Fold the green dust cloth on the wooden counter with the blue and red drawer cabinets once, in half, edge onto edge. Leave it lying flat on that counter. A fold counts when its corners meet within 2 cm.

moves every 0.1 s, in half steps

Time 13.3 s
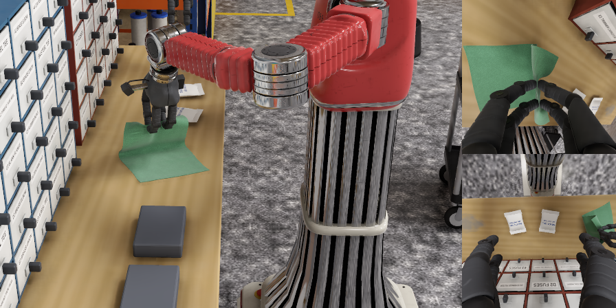C528 R472640712500600500500500400126t518426647i518574647m482574647r482426647e493596790 L462686646484591538465459584000t518504647i518489647m482494647r482508647e525623564

L529516448521502509500
L531526446523502509500
L529534444523502511500
L525540451521500509500
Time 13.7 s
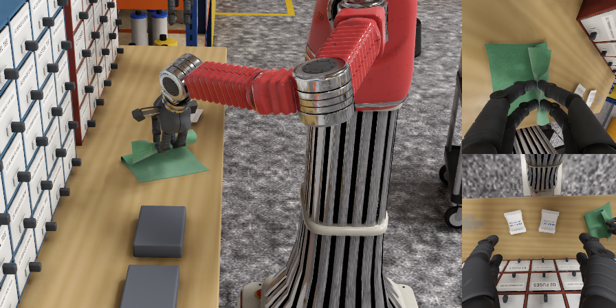C528 R473640712500600500500500400126t518426647i518574647m482574647r482426647e493596790 L468692635478582553469443576000t518504647i518489647m482494647r482508647e543627556

L520542461516500507500
L514536473
L507524482t500474484m500535477r500465477
L504512492502500500500t500483489i500526485m500525484r500474484
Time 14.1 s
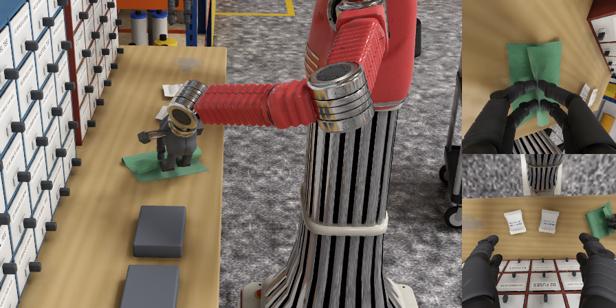C528 R472640712500600500500500400126t518426647i518574647m482574647r482426647e493596790 L470699630477579557470439573000t518504647i518489647m482494647r482508647e550628554

L504500498t500501496i500508495m500504495r500494495
L502492500t500513499i500494500m500489500r500509499
L502490500t500514500i500490501m500487500r500511500
Lt500513501i500488502m500486501r500513501
